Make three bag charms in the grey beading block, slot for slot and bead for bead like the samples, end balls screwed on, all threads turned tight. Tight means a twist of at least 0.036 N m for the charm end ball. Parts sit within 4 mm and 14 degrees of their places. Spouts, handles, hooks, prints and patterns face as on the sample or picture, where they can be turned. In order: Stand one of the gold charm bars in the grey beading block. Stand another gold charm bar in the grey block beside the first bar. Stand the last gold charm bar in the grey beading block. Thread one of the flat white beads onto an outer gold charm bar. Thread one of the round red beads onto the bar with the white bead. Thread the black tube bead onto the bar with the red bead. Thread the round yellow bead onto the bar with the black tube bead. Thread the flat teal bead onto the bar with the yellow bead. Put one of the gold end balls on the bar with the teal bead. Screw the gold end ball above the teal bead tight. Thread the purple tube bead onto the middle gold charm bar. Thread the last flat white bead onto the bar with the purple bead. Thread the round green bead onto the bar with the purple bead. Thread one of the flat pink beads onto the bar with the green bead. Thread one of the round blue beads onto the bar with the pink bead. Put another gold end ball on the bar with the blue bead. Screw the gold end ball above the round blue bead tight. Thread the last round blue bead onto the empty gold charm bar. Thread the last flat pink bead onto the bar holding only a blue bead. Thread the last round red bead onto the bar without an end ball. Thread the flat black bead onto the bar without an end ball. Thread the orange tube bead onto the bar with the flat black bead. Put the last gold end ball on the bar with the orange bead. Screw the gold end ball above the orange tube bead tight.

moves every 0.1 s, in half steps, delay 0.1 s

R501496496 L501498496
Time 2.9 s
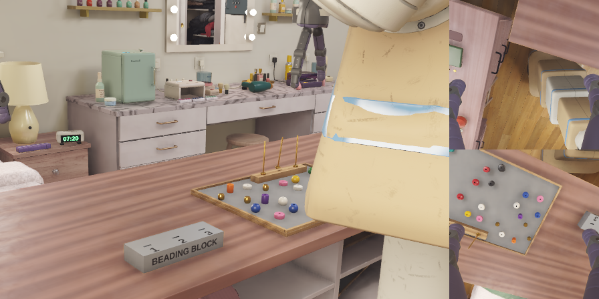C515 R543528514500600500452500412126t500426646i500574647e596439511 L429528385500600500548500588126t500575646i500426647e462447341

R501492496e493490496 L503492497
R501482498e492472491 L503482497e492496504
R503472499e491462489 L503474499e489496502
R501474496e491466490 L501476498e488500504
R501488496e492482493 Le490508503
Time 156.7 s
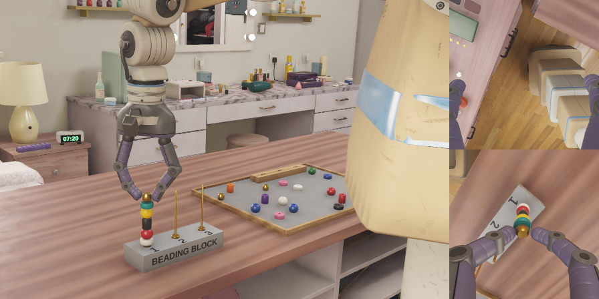C515 R471570456500600500402500520017t500482645i500516646e518480476 L436524360500600500535500594126t500575646i500426647e474447321

Rt500499500i500503500
R504498499500496500500
R504498499500476500500
R504496499500450500500t500499500i500501500
R504496499500422500500
R506498500500402500500
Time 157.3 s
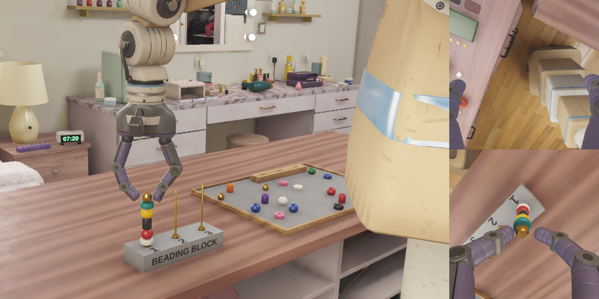C515 R471570455500600500400500495022t500481645i500519646e517479476 L436524360500600500535500594126t500575646i500426647e474447321

R506498500500392500500e498478489
R506498500500390500500
R504496499500392500500
R506498500500390500500
R504496501500390500500e498498493
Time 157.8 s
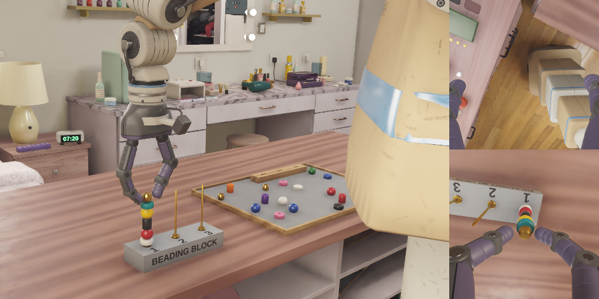C515 R472570455500600500449500414022t500480645i500519646e517473474 L436524360500600500535500594126t500575646i500426647e473447321

R504498499500390500500
R504498499500392500500e499502497
R504496499500390500500e498506495
R506498502500392500500e498510499
R504498501500392500500e498506495
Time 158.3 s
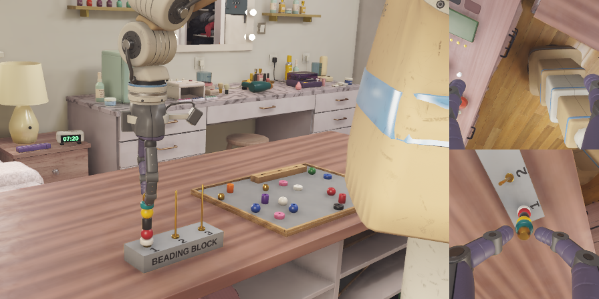C515 R472570455500600500546500411022t500480645i500519646e517473474 L436524360500600500535500594126t500575646i500426647e473447321

R504498501500392500500e499502497
R504496499500392500500e499502497
R503496499500390500500e498504495
R502498501500392500500e498504495
R504498501500392500500
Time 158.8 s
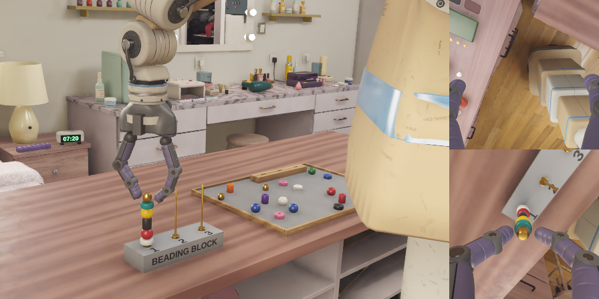C515 R472570455500600500598500482022t500480645i500519646e517473474 L436524360500600500535500594126t500575646i500426647e473447321

R504498501500392500500e499502497
R504496501500390500500e499508502
R504498499500390500500e498510499
R504498499500388500500e499504497
R504498501500388500500e499502497
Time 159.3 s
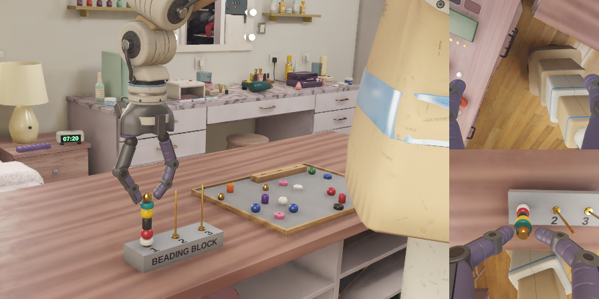C515 R472570455500600500569500572022t500480645i500519646e517473474 L436524360500600500535500594126t500575646i500426647e473447321

R504498501500390500500e499502497
R504496501500396500500e499502497
R504498499500410500500
R502496501500432500500
R504496501500462500500
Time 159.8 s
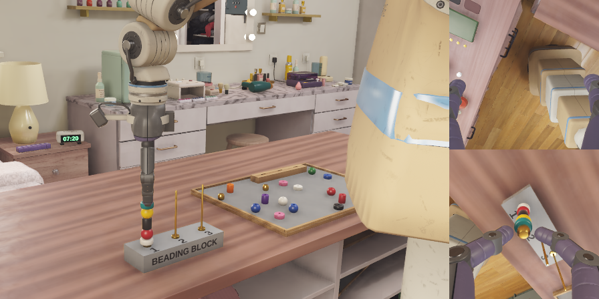C515 R472570455500600500481500598022t500480645i500519646e517472473 L436524360500600500535500594126t500575646i500426647e474447321

hold
hold
hold
Rt500504500i500495500
R502498501
hold
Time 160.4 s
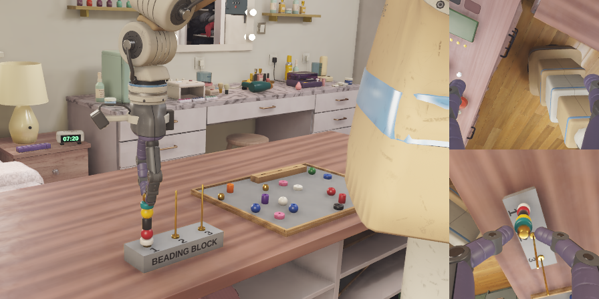C515 R472570455500600500465500594019t500482645i500518646e517471473 L436524360500600500535500594126t500575646i500426647e474447321

Rt500504500i500496500
Rt500501500i500497499
Rt500504499i500492498
R504498499500512500500t500504498i500492497
R504498499500534500500t500505498
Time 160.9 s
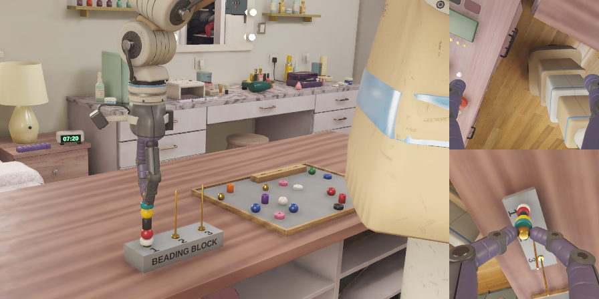C515 R472570455500600500466500594011t500485646i500513646e517471473 L436524360500600500535500594126t500575646i500426647e474447321

R504498501500562500500
R504498501499584502500
R504496501500600500500
R504498499500602500500
R503498499500594500500
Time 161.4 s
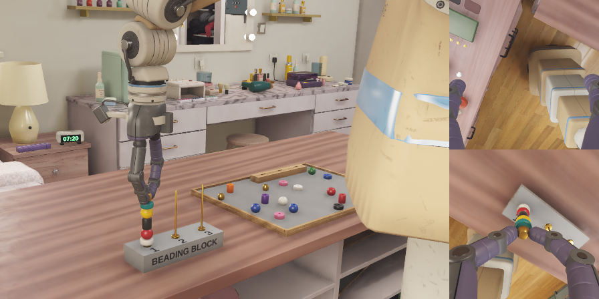C515 R472570455500600500533500594010t500485645i500512646e517475475 L436524360500600500535500594126t500575646i500426647e474447321

R504498499500576500500
R504496501500550500500
R504496501500524500500
hold
R504498499
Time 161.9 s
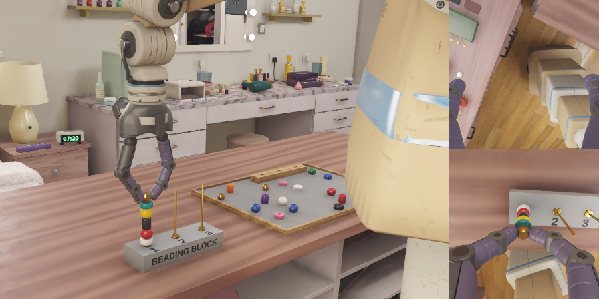C515 R472570455500600500574500567010t500485645i500512646e517478476 L436524360500600500535500594126t500575646i500426647e474447321

hold
R504498499500512500500
R504496499500534500500
R504496501500560500500
R504498501502584501500e498510495
R504498499502600501500e496504492
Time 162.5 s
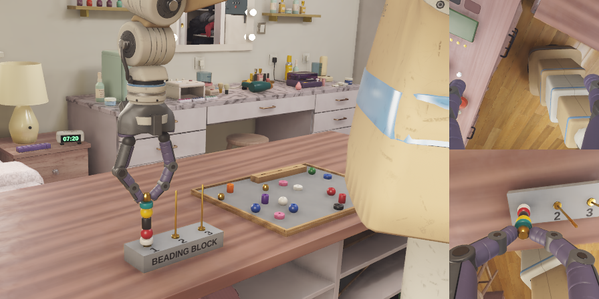C515 R472570455500600500592500540010t500485645i500512646e517480476 L436524360500600500535500594126t500575646i500426647e474448321

R504496499499604502500e499500497
R503498499499594502500 Le497500508
R504500501500576500500e498508493
R504498499500548500500
R504494501500522500500
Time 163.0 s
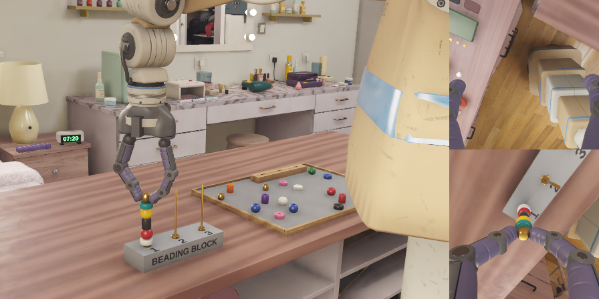C515 R472570455500600500592500462010t500485645i500512646e517481476 L436524360500600500535500594126t500575646i500426647e474447321

hold
hold
hold
R504498499500522500500e496494492
R503498499500550500500
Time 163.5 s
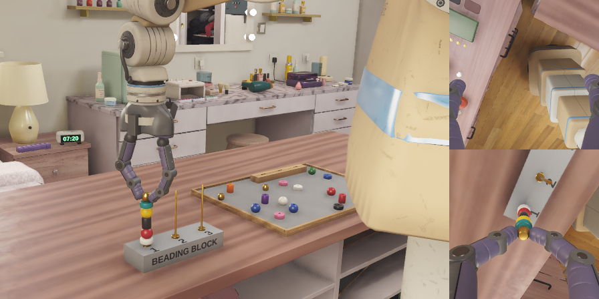C515 R472570455500600500587500451010t500485645i500512646e517480476 L436524360500600500535500594126t500575646i500426647e473447321

R502496501500576500500e496502492
R504496501499594502500e499504496
R504496501499602502500e499502496 Le499502508
R504498501500600500500e496498494
R504500499500586500500
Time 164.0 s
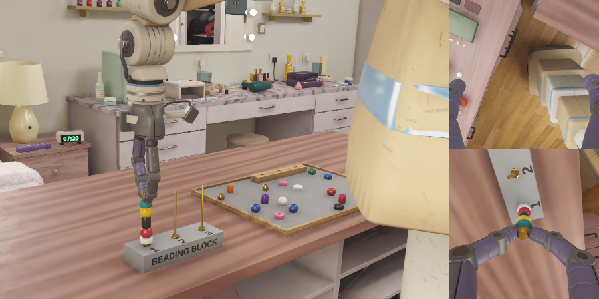C515 R471571455500600500532500405010t500485645i500512646e517480476 L436525360500600500535500594126t500575646i500426647e473446321

R502494501500562500500e499504491
R504498501500536500500
hold
R506498500500502500500
hold
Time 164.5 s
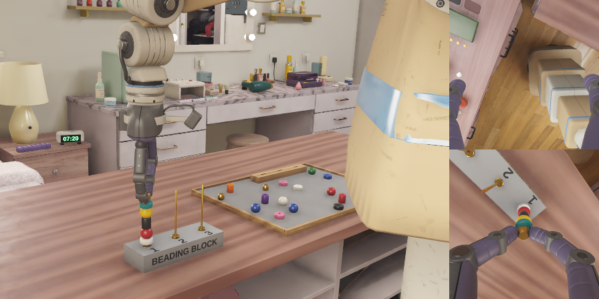C515 R471570455500600500494500400010t500486645i500512646e517481475 L436524360500600500535500594126t500575646i500426647e474447321

hold
R504496501t500504499i500495499
Rt500501500i500498500
Rt500499500i500501500
Rt500497500i500503500
Rt500496500i500504500
hold
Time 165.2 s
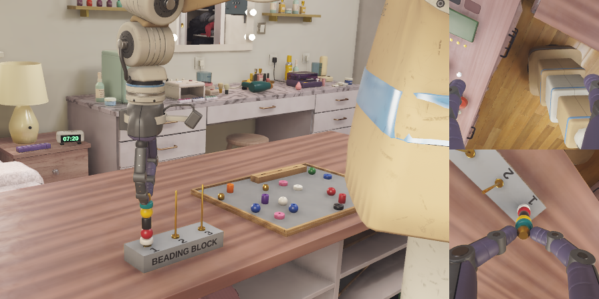C515 R471570455500600500494500400014t500483646i500515646e517481475 L436524360500600500535500594126t500575646i500426647e474447321

Ri500503500
Ri500503500
hold
R506498500500494500500t500499500
R508498501500486500500
R508496503500484500500
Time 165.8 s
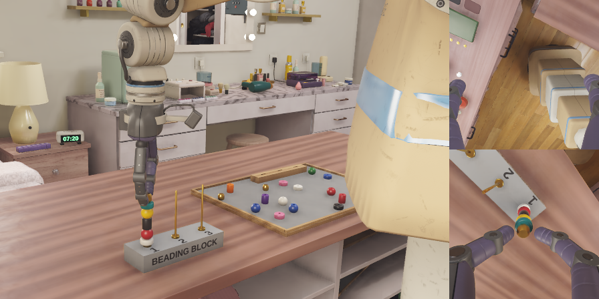C515 R472570455500600500497500400022t500481646i500519647e517480476 L436524360500600500535500594126t500575646i500426647e474447321

R506496502500486500500
R504498501500492500500
R504498501499496502500
hold
R504496499500500500500
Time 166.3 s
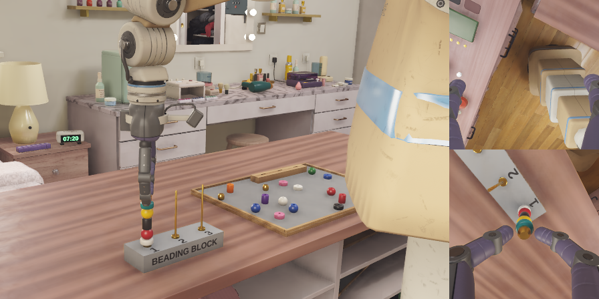C515 R472570455500600500506500400022t500480646i500519647e518480476 L436524360500600500535500594126t500575646i500426647e474447321

hold
hold
R504498501t500504500i500495500
hold
Rt500504500i500495500
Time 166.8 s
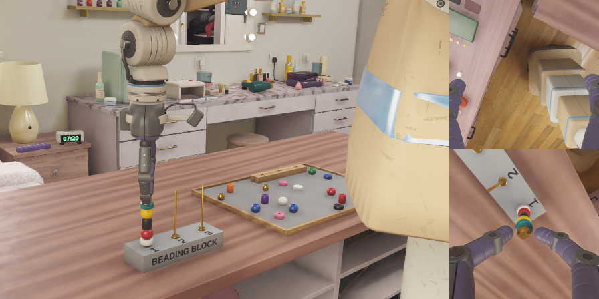C515 R472570455500600500506500400019t500482646i500518647e517480476 L436524360500600500535500594126t500575646i500426647e474447321

Rt500504500i500496500
Rt500503499i500494498
Rt500512495i500481492
Rt500520490i500469483
Rt500523488i500467480
R504496499500504500500i500468481
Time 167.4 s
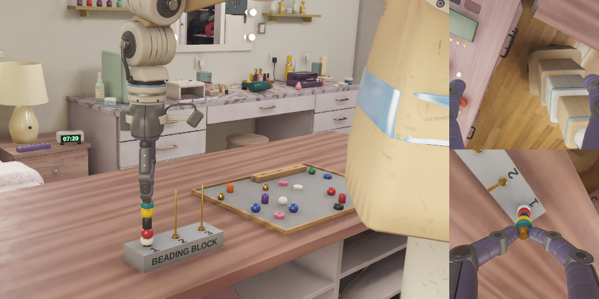C515 R472570455500600500506500400008t500486645i500511646e517480476 L436524360500600500535500594126t500575646i500426647e474447321

R504496501500520500500t500521489i500470482
R504498501500542500500t500520490i500471483e498502493
R506498502500564500500i500471484
R506496500500578500500e499506497
R504496501500572500500e495498496
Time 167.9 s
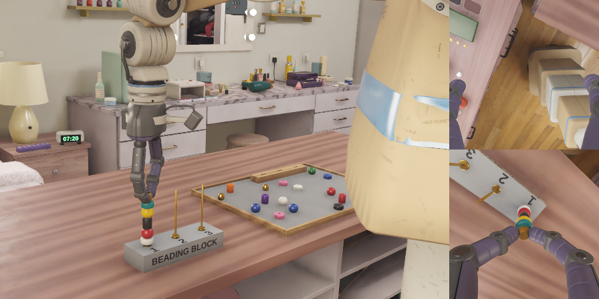C515 R472570455500600500470500404008t500487645i500511646e517480476 L436524360500600500535500594126t500575646i500426647e474447321

R504498499500556500500
R504496499502532501500
Rt500519491i500472485
hold
hold
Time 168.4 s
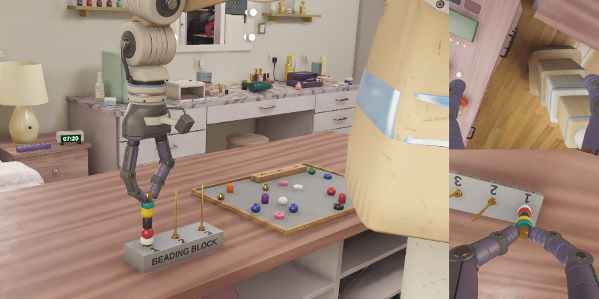C515 R472570455500600501440501420008t500487645i500511646e517481476 L436524360500600500535500594126t500575646i500426647e474447321

R504498501499514502500
R504498501499530502500e501498496
R504498501500536500500
R504496499500532500500i500473485
R504496499500520500500e495498496
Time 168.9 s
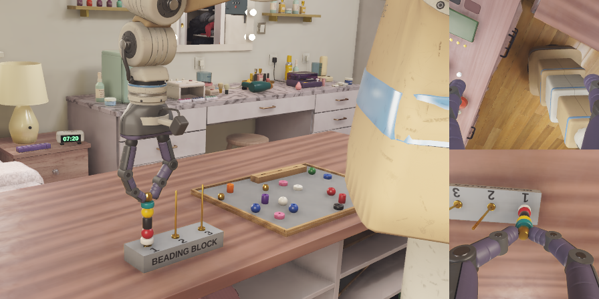C515 R472570455500600500425500434008t500487645i500511646e518480476 L436524360500600500535500594126t500575646i500426647e474447321

R504496501500508500500
hold
hold
R504496499500508500500
R504498501500514500500
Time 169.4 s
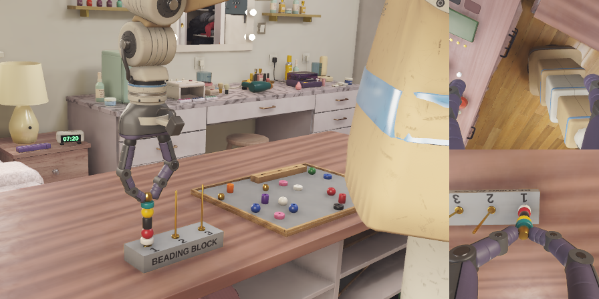C515 R472570455500600500421500439008t500487645i500511646e517480476 L436524360500600500535500594126t500575646i500426647e474447321

R504498501500516500500
R504496499500518500500
hold
hold
hold
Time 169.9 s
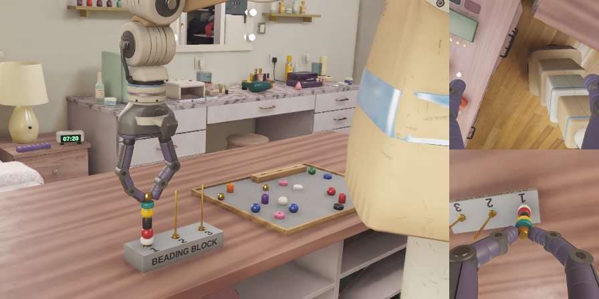C515 R472570455500600500414500449008t500487645i500511646e517481476 L436524360500600500535500594126t500575646i500426647e474447321

R506498502500508500500
R506498502500514500500
R504496501500516500500e497494497
R504496501500516500500
hold
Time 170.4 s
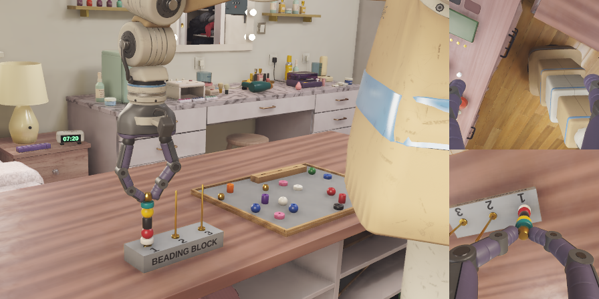C515 R472570455500600500409500458008t500487645i500511646e518480476 L436524360500600500535500594126t500575646i500426647e474448321

hold
hold
hold
R504498499499512502500
R504498499499524502500
R504498501500530500500
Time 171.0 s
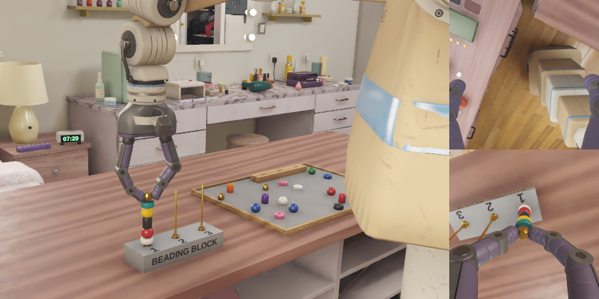C515 R472570455500600500408500462008t500487645i500511646e518480476 L436524360500600500535500594126t500575646i500426647e474448321

R504498501500528500500e496494492
R504498499500518500500
hold
hold
R504496501
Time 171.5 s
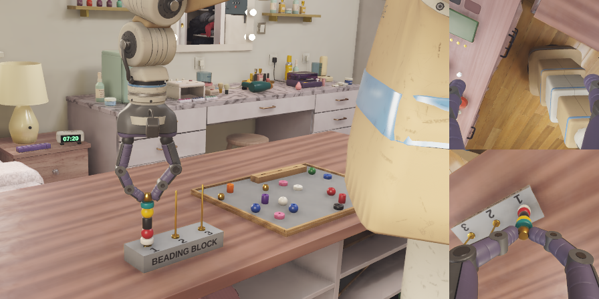C515 R472570455500600500402500480008t500487645i500511646e518480476 L436524360500600500535500594126t500575646i500426647e474447321

R504496501500502500500
R504496501500512500500
R506496502500520500500
R506498502500526500500
R504498501500526500500
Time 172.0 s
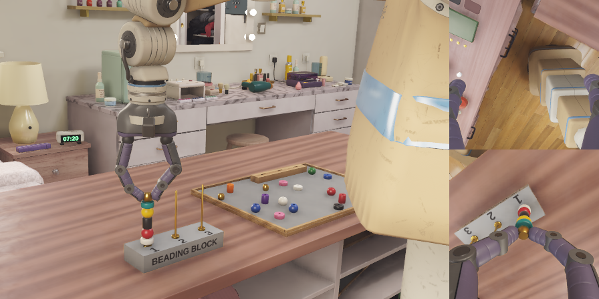C515 R472570455500600500401500490008t500487645i500511646e518480476 L436524360500600500535500594126t500575646i500426647e474447321

hold
R504496499
R504496499500502500500
hold
hold
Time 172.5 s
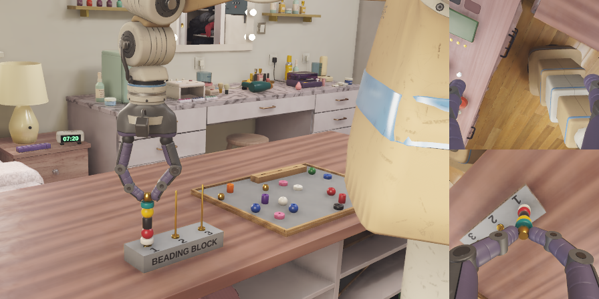C515 R472570455500600500400500500008t500487645i500511646e518481476 L436524360500600500535500594126t500575646i500426647e474447321

R504496499500510500500e496496494
R504496499500518500500e496492494
R504496501500522500500
R504496501500522500500
R504498501500516500500
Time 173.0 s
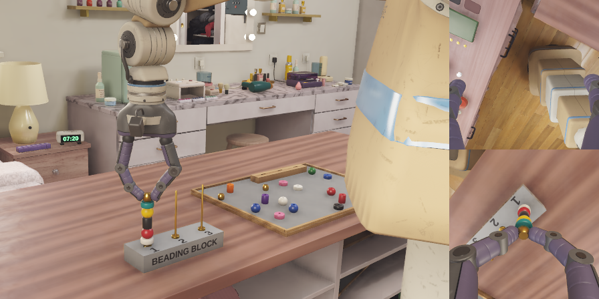C515 R472570455500600500401500514008t500487645i500511646e517480476 L436524360500600500535500594126t500575646i500426647e474447321

hold
hold
Rt500515493i500479490
Rt500505498i500493497
Rt500499500i500501500
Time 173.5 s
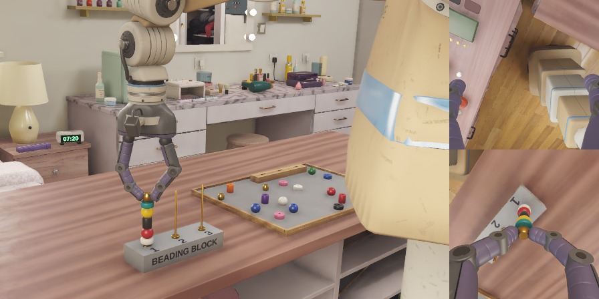C515 R472570455500600500401500517009t500486645i500512646e517480476 L436524360500600500535500594126t500575646i500426647e474447321

Rt500497500i500503500
Rt500495500i500504500
Rt500493500i500507500
Rt500496500
Ri500504500
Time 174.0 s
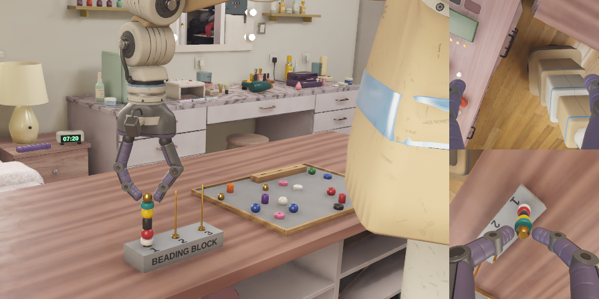C515 R472570455500600500401500517023t500479645i500519646e517480476 L436524360500600500535500594126t500575646i500426647e474447321

R506496502
R508490507t500500501
R509484516
R517480534
R528478553500504500500
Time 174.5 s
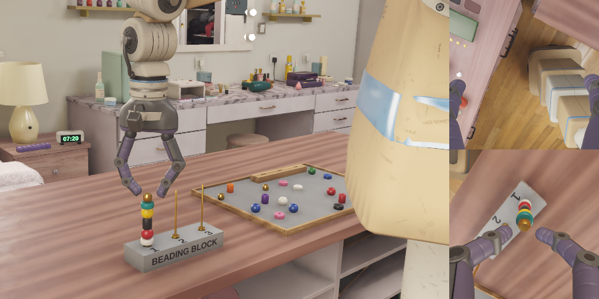C515 R473568459500600500401500517024t500479646i500520646e519479480 L436524360500600500535500594126t500575646i500426647e474447321

R543480571500514500500e534482570
R554486586500522500500e545476576
R564498589500526500500e551486576
R570506589500528500500e559496577
R571512585500530500500
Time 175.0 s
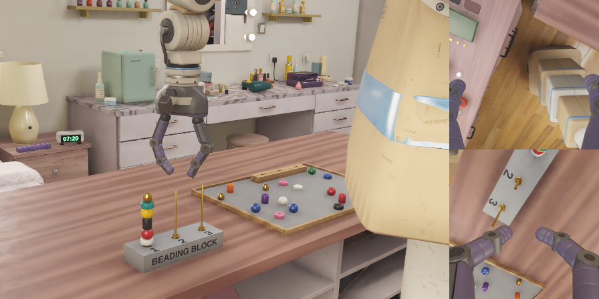C515 R487566481499600500407499535024t500479646i500520646e532474501 L436524360500600500535500594126t500575646i500426647e474447321

R573518586500530500500
R574520584501528498500
R574524582501528498500
R573526580500528500500
R573528580500528500500
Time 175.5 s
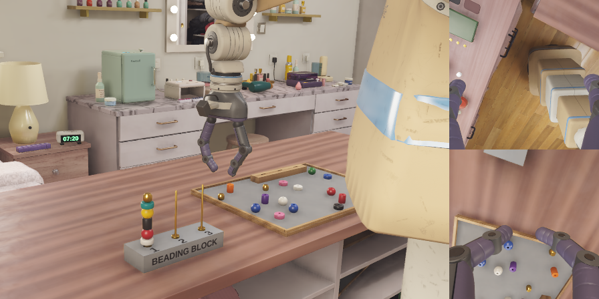C515 R506573503499600500419500559024t500479646i500520646e553479517 L436524360500600500535500594126t500575646i500426647e474447321

R572530577500528500500
R569532574501528498500
R558532563501522498500
R550532554502516501500
R536528541502510501500
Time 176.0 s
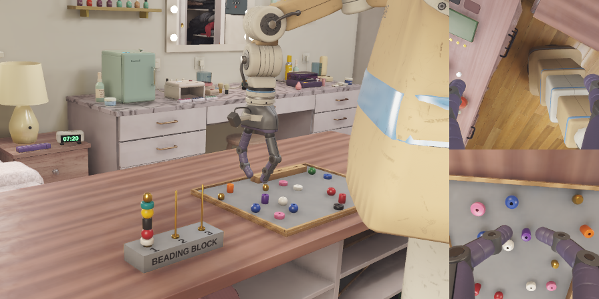C515 R521581521500600500433501574024t500479646i500520646e567484523 L436524360500600500535500594126t500575646i500426647e474447321

R528528527
R516522514
R509514505
R503504499
hold
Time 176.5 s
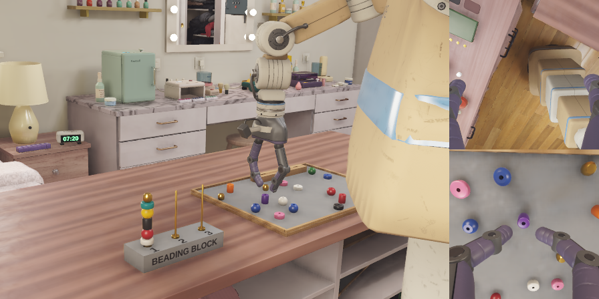C515 R526588527500600500436500576024t500479646i500520646e571487524 L436524360500600500535500594126t500575646i500426647e474447321

hold
R501496496
hold
R499496496
R498496493
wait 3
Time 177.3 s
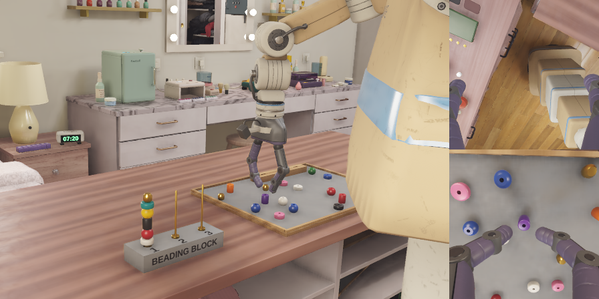C515 R526588526500600500436500576024t500479646i500520646e571487524 L436524360500600500535500594126t500575646i500426647e474447321

R501500496
R501506496
R501514498
R501520498
R501522496
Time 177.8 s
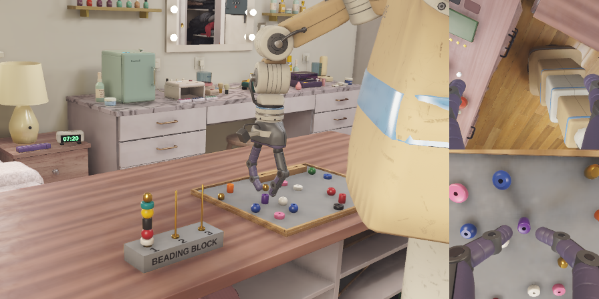C515 R526590526500600500436500576024t500479646i500520646e570488524 L436524360500600500535500594126t500575646i500426647e474447321

R501518496
R501510498
R501504498
hold
hold
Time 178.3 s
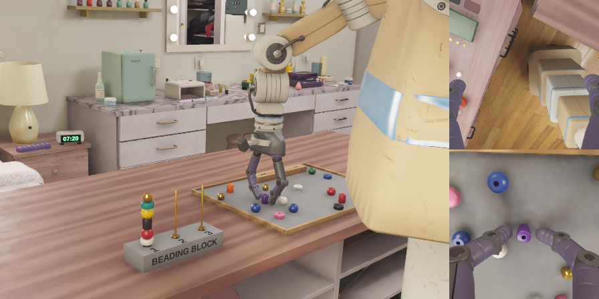C515 R526594526500600500436500576024t500479646i500520646e569491523 L436524360500600500535500594126t500575646i500426647e474447321

hold
Rt500506500i500496501
hold
Rt500506500i500495500
Rt500501500
Rt500504499i500493498
Rt500506498i500491497
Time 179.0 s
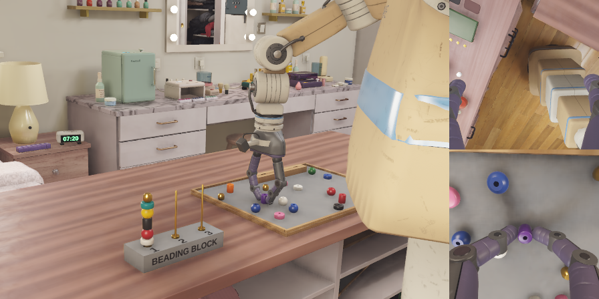C515 R526594526500600500436500576014t500485646i500516647e569491523 L436524360500600500535500594126t500575646i500426647e474447321

R501492496
R501486496t500506498i500492497e496488499
R498472493
R491456484
R481444470500492500500
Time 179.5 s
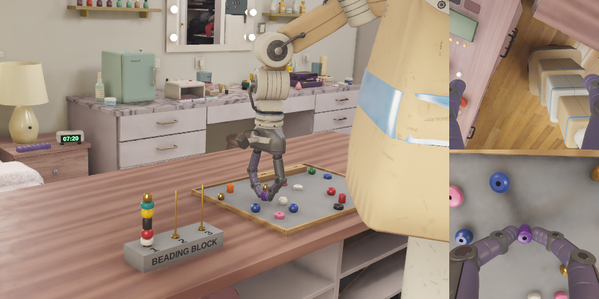C515 R525591525500600500436500576010t500487646i500514646e569488524 L436524360500600500535500594126t500575646i500426647e474447321

R470440453500480500500
R459438436500470500500
R453444425501464498500
R448450421501462498500e434474476
R445454418498464499500e432474471
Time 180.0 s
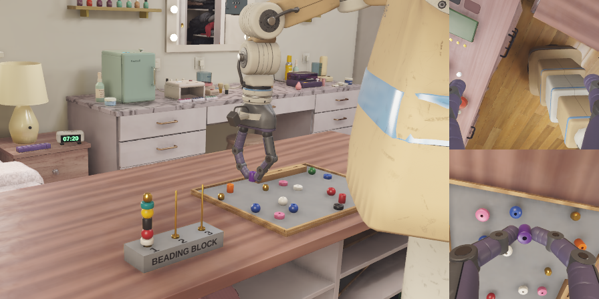C515 R515576511500600501419499559010t500487646i500514646e560481521 L436524360500600500535500594126t500575646i500426647e474447321

R446458419498464499500e430472464
R444462418500462500500
R445464416500462500500
R445466416500464500500
R444470418498464499500e431474439
